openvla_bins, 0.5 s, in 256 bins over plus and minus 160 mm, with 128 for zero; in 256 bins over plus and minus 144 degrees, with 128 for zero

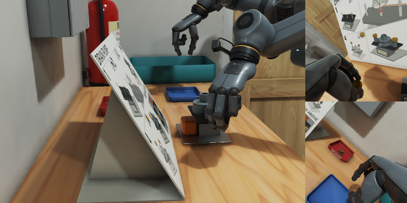R 114 -182 1289, 2 96 27, -98 7 -18, 14, tips 17 26 124, 25 67 125, 6 44 75, -13 40 66. L 153 44 787, 0 96 27, 58 -22 78, 17, tips 17 -30 123, 25 -64 124, 6 -64 124, -13 -40 61. Camera 341, -2 -96 -27

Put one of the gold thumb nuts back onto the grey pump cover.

128 128 128 128 128 128 36 128 128 128 128 128 128 128 128 128 128 128 128 120 74 158 128 86 116 5 128 128 128 128 128 128 128 128 128 128 127 126
